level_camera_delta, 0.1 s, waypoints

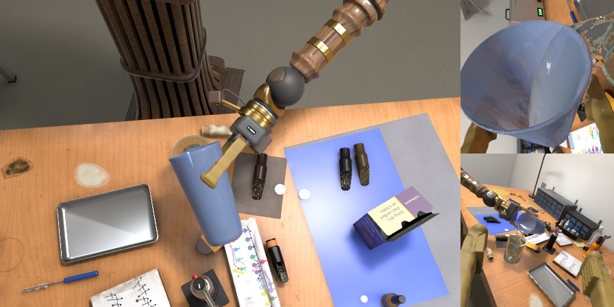R -412 516 489, 83 11 -54, -54 -5 -84, 100. L -47 715 240, -65 22 -72, -14 90 41, 86. Camera 1774, -1 93 36, 100 1 0

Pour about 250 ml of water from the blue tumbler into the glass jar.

R500500500500500500500 L499498501495500499487
